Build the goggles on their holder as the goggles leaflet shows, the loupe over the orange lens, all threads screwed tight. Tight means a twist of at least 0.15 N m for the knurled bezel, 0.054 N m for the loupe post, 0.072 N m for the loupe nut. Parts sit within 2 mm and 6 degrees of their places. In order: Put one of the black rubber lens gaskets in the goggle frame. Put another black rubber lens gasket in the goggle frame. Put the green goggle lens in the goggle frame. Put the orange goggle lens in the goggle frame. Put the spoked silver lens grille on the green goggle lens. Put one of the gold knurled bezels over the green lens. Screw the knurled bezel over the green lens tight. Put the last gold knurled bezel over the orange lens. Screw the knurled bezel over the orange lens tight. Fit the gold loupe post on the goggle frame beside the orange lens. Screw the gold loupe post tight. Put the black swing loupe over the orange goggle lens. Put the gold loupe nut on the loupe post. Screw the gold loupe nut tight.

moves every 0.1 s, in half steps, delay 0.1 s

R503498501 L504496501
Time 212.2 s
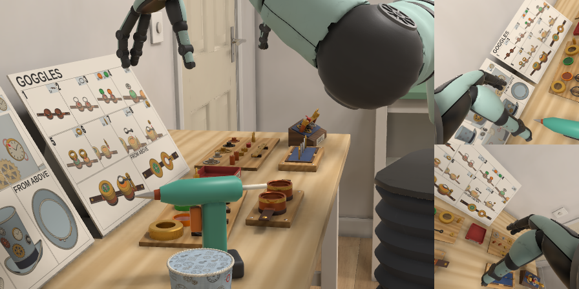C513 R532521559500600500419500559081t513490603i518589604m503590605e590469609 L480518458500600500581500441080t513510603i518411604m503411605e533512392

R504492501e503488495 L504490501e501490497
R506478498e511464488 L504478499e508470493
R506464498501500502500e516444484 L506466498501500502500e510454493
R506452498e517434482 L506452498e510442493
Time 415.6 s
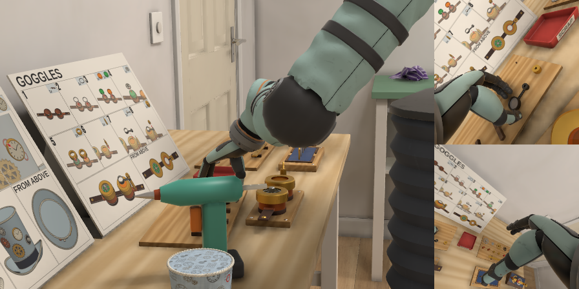C513 R532491559500600500419500558081t513490603i518589604m503590605e600427599 L500587531500600500591500459033t513484604i520438605m506438606e525534446

hold
hold
Lt500497500i500503500m500503500
Lt500495500i500505500m500505500
Lt500495500i500505500
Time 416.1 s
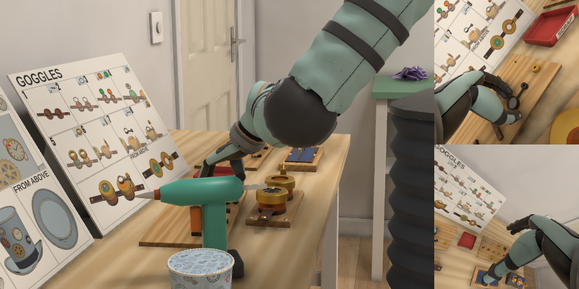C513 R532491559500600500419500558081t513490603i518589604m503590605e600427599 L500588531500600500591500459029t513481604i520440605m506439606e525534446

Lt500496500i500505500m500506500
Lt500496500i500505500m500506500
Lt500496500i500505500m500506500
Lt500501500i500501500m500506499
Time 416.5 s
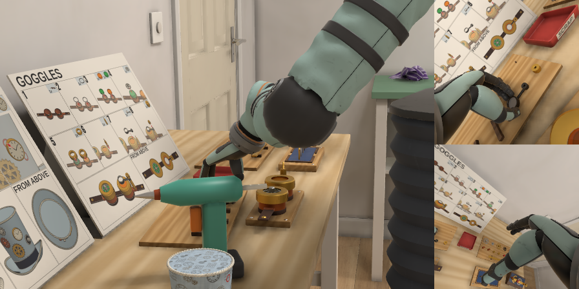C513 R532491559500600500419500558081t513490603i518589604m503590605e600427599 L500588531500600500591500459021t513478604i520445606m506443606e525534446

Lm500507500
Lt500499499i499502499m500502499
Lt500492499i499505499m499502499
Lt501487497i499506499m499504498
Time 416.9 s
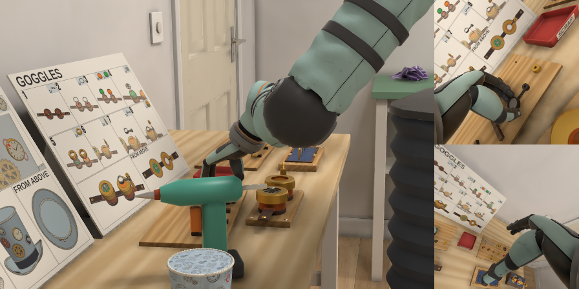C513 R532491559500600500419500558081t513490603i518589604m503590605e600427599 L500588531500600500591500459019t513478604i520447605m506446606e525534446

Lt501484496i499507498m499506497
Lt501486496i499507498
Li499508497m500506497
Lm500506498
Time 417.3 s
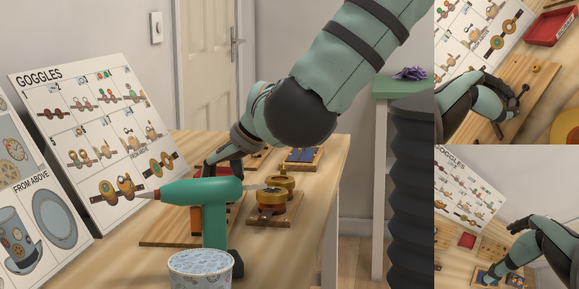C513 R532491559500600500419500558081t513490603i518589604m503590605e600427599 L500588531500600500591500459016t513476604i520447605m505447605e525534446

hold
hold
L502492499
L502486499
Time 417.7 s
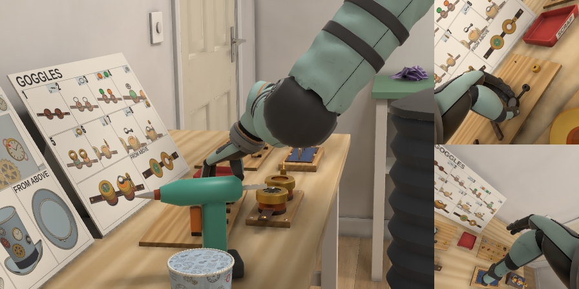C513 R532491559500600500419500558081t513490603i518589604m503590605e600427599 L500587531500600500591500459016t512476604i520447605m505446605e525534446

L502480499e492494502
L503476501e492492500
L502480499e494496502
L504482501500498500500e499500503
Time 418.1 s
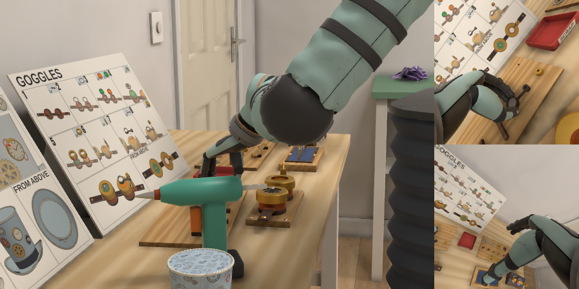C513 R532491559500600500419500558081t513490603i518589604m503590605e600427599 L500584531500600500591500459016t512476604i520447605m505446605e524533446

L520466502500492500500e509508508
L539448503501484502500e521518514
L559442502498480501500
L575440504498478501500
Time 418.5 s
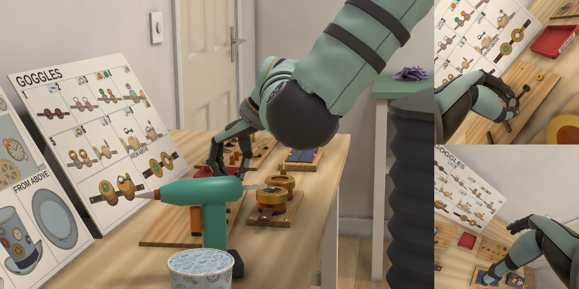C513 R532491559500600500419500558081t513490603i518589604m503590605e600427599 L506576531500600501594500467016t512476604i520447605m505446605e526535447

L583448505498484501500
L584460507498492501500
L571486505500494500500
L554510504500496500500t503487496
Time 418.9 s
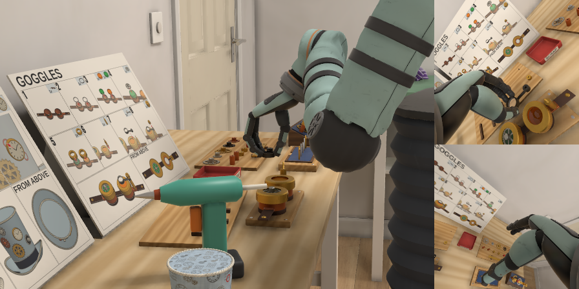C513 R532491559500600500419500558081t513490603i518589604m503590605e600427599 L525567532500600501597500477016t512476604i520447605m505446605e543546455

L528518502e510506505
L510518499e494498500
L502510499e495498497
Le498498501
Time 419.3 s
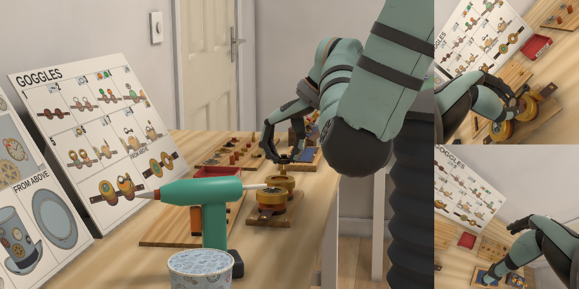C513 R532491559500600500419500558081t513490603i518589604m503590605e600427599 L528570533500600500597500477016t513476604i520447605m505447605e544547455

hold
hold
L503496497500498500500
hold
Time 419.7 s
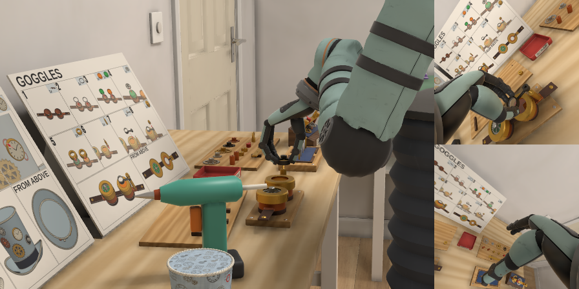C513 R532491559500600500419500558081t513490603i518589604m503590605e600427599 L528570533500600500597500477016t513476604i520447605m505447605e544546455

L503496497500498500500
hold
hold
hold
L500500500
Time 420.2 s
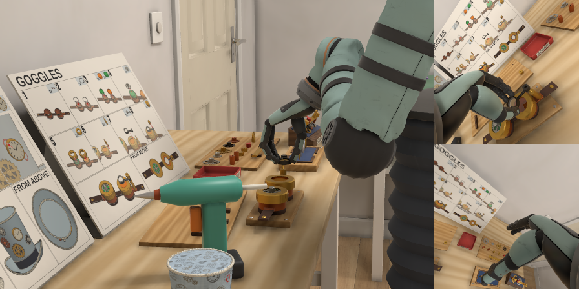C513 R532491559500600500419500558081t513490603i518589604m503590605e600427599 L528570532500600500598500479016t513476604i520447605m505447605e545547455

L497502499
L497502499
L500502500
L502500499
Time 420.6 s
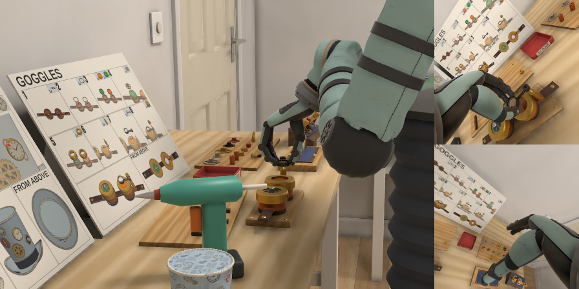C513 R532491559500600500419500558081t513490603i518589604m503590605e600427599 L528571532500600500598500479016t513476604i520447605m505447605e545547455

hold
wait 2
L504498499
Li498509498m500505499
L502500499
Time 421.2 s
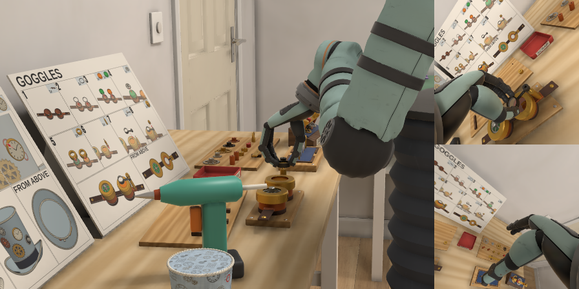C513 R532491559500600500419500558081t513490603i518589604m503590605e600427599 L528571532500600500598500479016t513476604i520447605m505447605e545547455

L502502499
L501502497
hold
hold
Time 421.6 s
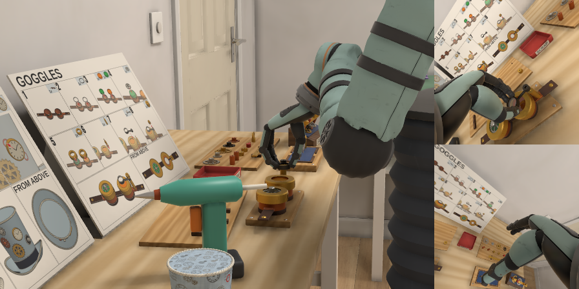C513 R532491559500600500419500558081t513490603i518589604m503590605e600427599 L528572532500600500598500479016t513476604i520447606m505446606e545547455

L502498499
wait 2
L502500499
L502504499
L502506499
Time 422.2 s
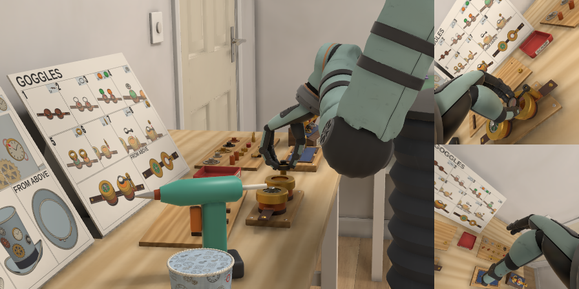C513 R532491559500600500419500558081t513490603i518589604m503590605e600427599 L528573532500600500598500479016t513476604i520447606m505446606e544546454

L502506499
L502506499t501487497
L502504499
hold
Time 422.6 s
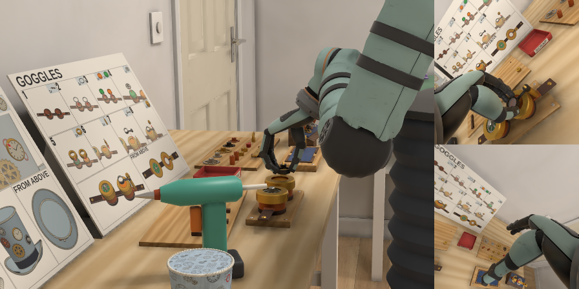C513 R532491559500600500419500558081t513490603i518589604m503590605e600427599 L528575532500600500598500479016t513476604i520447606m505446606e544546454

hold
L502498499t501490497i499507497m500504498
Lt500497499i500502499m500501499
Lt500501500i500499500m500499500
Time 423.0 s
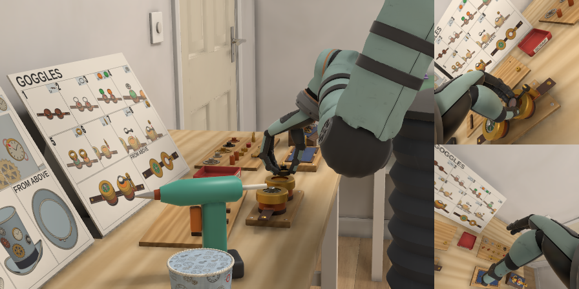C513 R532491559500600500419500558081t513490603i518589604m503590605e600427599 L528575532500600500598500479017t512476605i520447606m505447606e544546454

Lt500501500i500498500m500498500
Lt500501500i500498500m500498500
Lt500502500i500498500m500498500
Lt500505500i500493500m500494500
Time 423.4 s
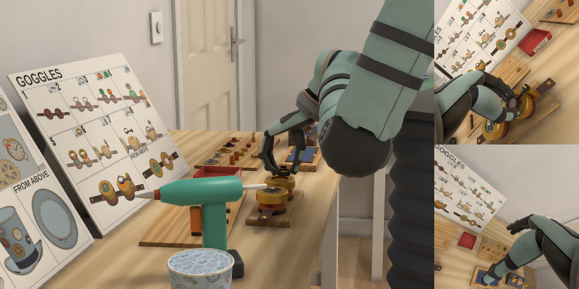C513 R532491559500600500419500558081t513490603i518589604m503590605e600427599 L528575532500600500598500479021t512478605i520445605m505444606e544546454

Lt501505500
Lt501503500i500496500
hold
L501496497
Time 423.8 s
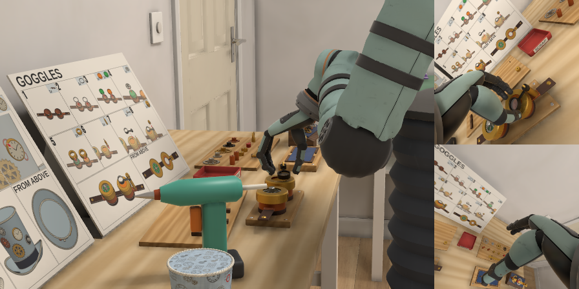C513 R532491559500600500419500558081t513490603i518589604m503590605e600427599 L528575532500600500598500479031t513483605i520439605m505439606e544546454

L501488497
L502480499
L502476499e500498506
L500474500501502502500t500496500i500503500m500504500
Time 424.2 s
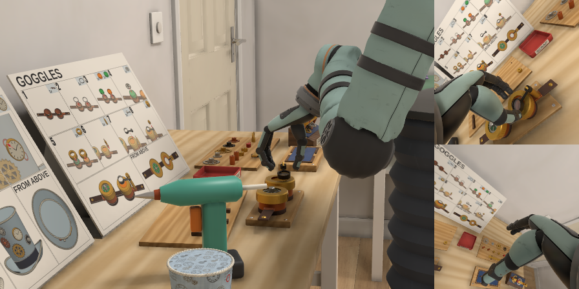C513 R532491559500600500419500558081t513490603i518589604m503590605e600427599 L528573532500600500598500479031t513483605i520439605m505439606e545547454

L495468504501514502500t500495499m500502499
L488468508500528500500t501491498i499504499m500504498
L477480514500534500500t500499500i500501500m500501500
L470496518500536500500t500496500i500503500m500503500
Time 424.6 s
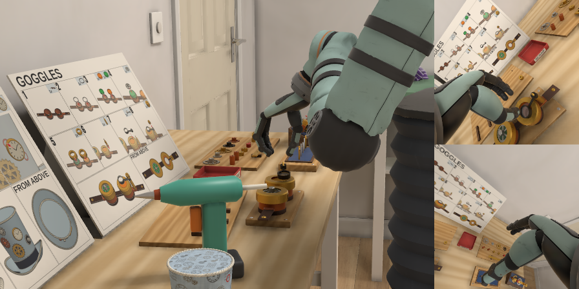C513 R532491559500600500419500558081t513490603i518589604m503590605e599427599 L525567534499600500592501462021t513476603i520443605m505442604e536542453

L465506523500538500500t500493498i500504499m500504499
L460512527500538500500t500501500i500501500m501500500
L453518531500536500500t500504501i500498500e437448499
L449526537499536498500m500498501
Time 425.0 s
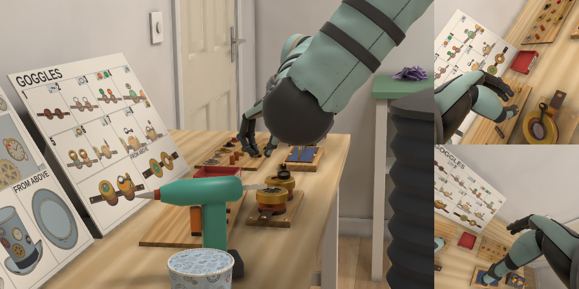C513 R532491559500600500419500558081t513490603i518589604m503590605e599427599 L517569539499600500580501440017t513474603i520445605m505444604e525534452

L447532540501538497500
L451536536502536499500
L462542527503534501500
L478542517503528501500
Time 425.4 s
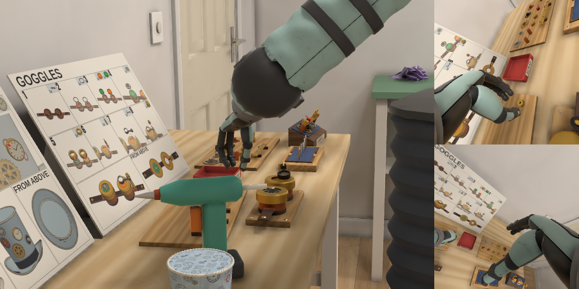C513 R532491559500600500419500558081t513490603i518589604m503590605e600427599 L506577547500600499561500421023t513478604i520443605m505443605e516525454

L490526507502516499500
hold
hold
hold
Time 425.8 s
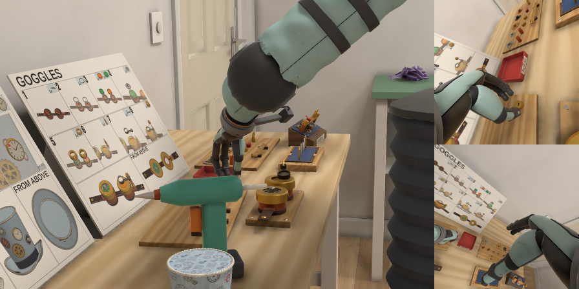C513 R532491559500600500419500558081t513490603i518589604m503590605e600427599 L503582549500600500552500415023t513478604i520443605m505443605e514524456

L503508501
L503518501
L503518501
L504514501
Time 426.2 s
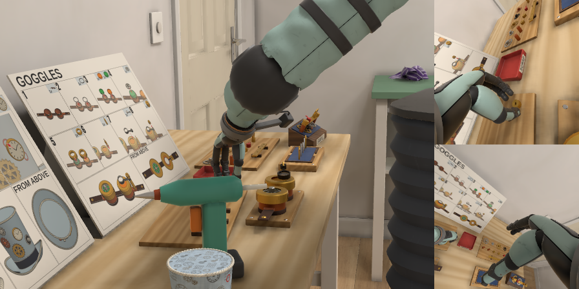C513 R532491559500600500419500558081t513490603i518589604m503590605e600427599 L503585549500600500552500415023t513478604i520443605m505443605e515525456

L504510499
L502506499
hold
L502498499
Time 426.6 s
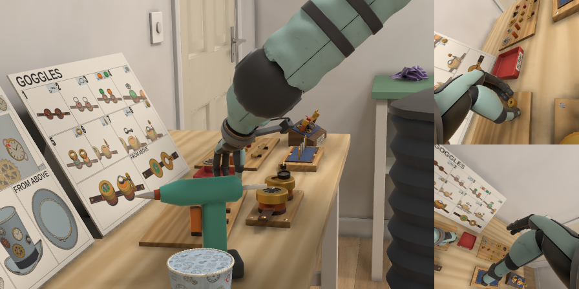C513 R532491559500600500419500558081t513490603i518589604m503590605e600427599 L504588549500600500552500415023t513478604i520443605m505443605e516526457

Lt500497500i500502500m500503500
Lt500495500i500504500m500505500
Lm500505500
Lt500495500i500504500m500505500
Lt500494500i500504500m500505500
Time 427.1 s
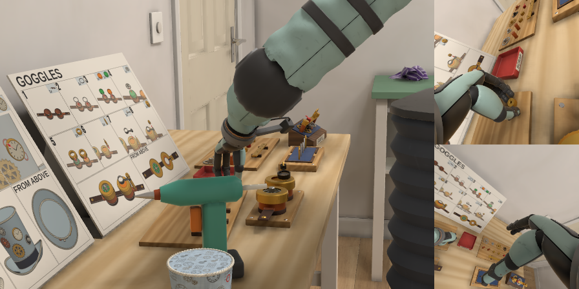C513 R532491559500600500419500558081t513490603i518589604m503590605e600427599 L504588549500600500552500415016t513476605i520447605m505448605e516526457

Lt500493499i500504500m500505500
Lt500492499i500504500m500505500
Lt500492499i500504500m500505500
Lt500498499m500501500
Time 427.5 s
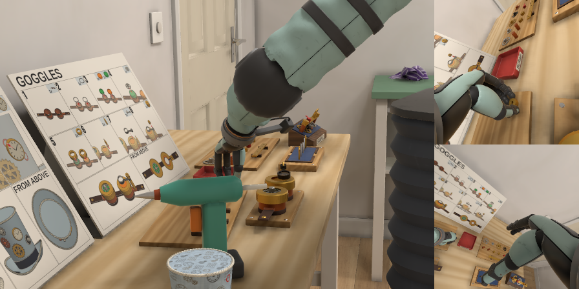C513 R532491559500600500419500558081t513490603i518589604m503590605e600427599 L504587549500600500552500415009t513474605i520450605m505453606e516526457

Lt500493498i499501499m500501499
Lt501490497i499502499m500502498
hold
Li500503499m500503498
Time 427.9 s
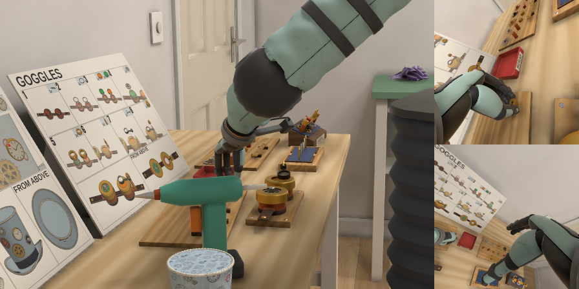C513 R532491559500600500419500558081t513490603i518589604m503590605e600427599 L504588549500600500552500415008t513473605i520451605m505454605e516526457

Lm500503499
Li499504499
Lt500493498i499503499m500502499
Lt500498500i500501500m500501500
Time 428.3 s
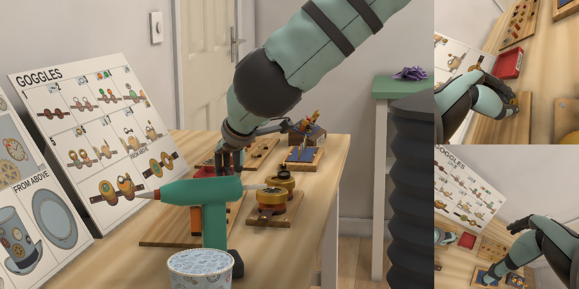C513 R532491559500600500419500558081t513490603i518589604m503590605e600427599 L504588549500600500552500415008t513473605i520451605m505454605e516526457

Lt500501500i500499500m500499500
Lt500501500i500498500m500499500
Lt500502500i500498500m500498500
Lt500503500i500497500m500497500
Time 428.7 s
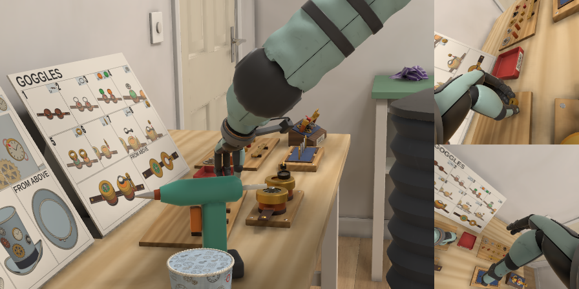C513 R532491559500600500419500558081t513490603i518589604m503590605e600427599 L504588549500600500552500415011t513474605i520449605m506452605e516526457

Lt500506500i500495500m500492500
Lt500508500i500495500m500492500
Lt500508500
Lt500507500
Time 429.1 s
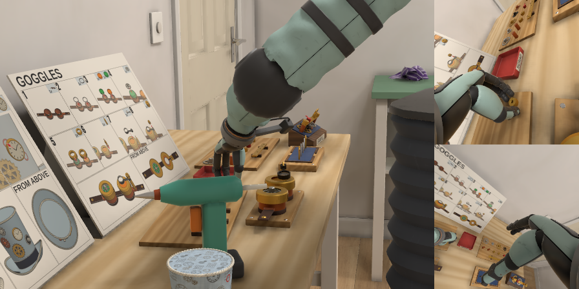C513 R532491559500600500419500558081t513490603i518589604m503590605e600427599 L504588549500600500552500415020t513478604i520444605m506445605e516526457

L502496499
L502486499
L502476499t500499500
L502482499t500496500
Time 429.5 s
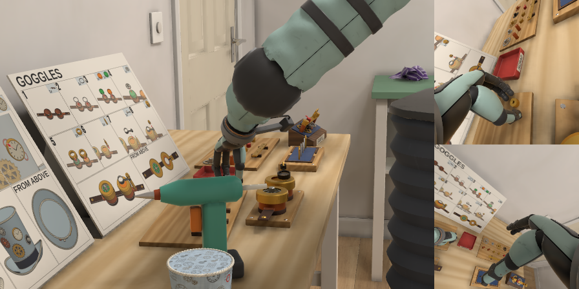C513 R532491559500600500419500558081t513490603i518589604m503590605e600427599 L504586549500600500552501415027t513483604i520443605m506443605e516526457

hold
hold
hold
L502470499500502500500
L502452499e480476496
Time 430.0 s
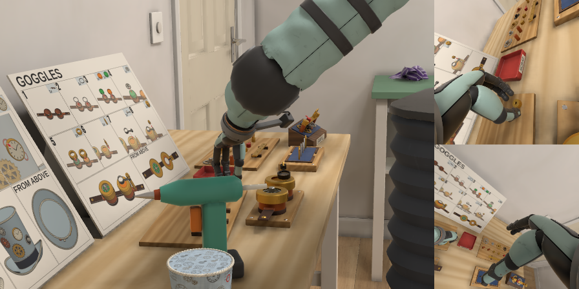C513 R532491559500600500419500558081t513490603i518589604m503590605e600427599 L504584549500600500552500415023t513479604i520443605m506443605e514524456

L501482497
L499518498
L502520499
L502506499
